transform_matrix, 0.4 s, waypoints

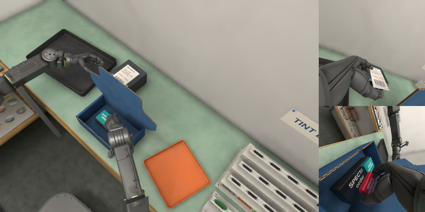R 569 -82 99, 47 -3 -88, 7 100 0, 56, tips 13 7 104, 18 75 105, 3 75 105, -10 70 102, -23 71 91. L 722 181 147, 7 -96 -28, -100 -7 0, 60, tips 13 -3 105, 18 -76 105, 4 -76 105, -10 -76 102, -24 -78 90. Base. Camera 318 -401 981, 44 24 -87, 59 -81 7
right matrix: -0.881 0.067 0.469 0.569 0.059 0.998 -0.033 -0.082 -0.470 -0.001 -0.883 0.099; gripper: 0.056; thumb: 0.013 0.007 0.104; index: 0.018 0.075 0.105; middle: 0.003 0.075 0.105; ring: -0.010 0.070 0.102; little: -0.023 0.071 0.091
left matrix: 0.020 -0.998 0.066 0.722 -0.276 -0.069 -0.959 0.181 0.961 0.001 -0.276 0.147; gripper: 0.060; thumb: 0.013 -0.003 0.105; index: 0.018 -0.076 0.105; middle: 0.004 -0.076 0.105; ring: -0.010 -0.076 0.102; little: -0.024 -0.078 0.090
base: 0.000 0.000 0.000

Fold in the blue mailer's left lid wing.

right matrix: -0.879 0.109 0.465 0.569 0.096 0.994 -0.052 -0.078 -0.468 -0.002 -0.884 0.068; gripper: 0.041; thumb: 0.013 0.019 0.104; index: 0.018 0.067 0.105; middle: 0.003 0.071 0.104; ring: -0.011 0.070 0.102; little: -0.023 0.071 0.092
left matrix: 0.020 -0.998 0.066 0.722 -0.275 -0.069 -0.959 0.181 0.961 0.001 -0.276 0.147; middle: 0.004 -0.075 0.105
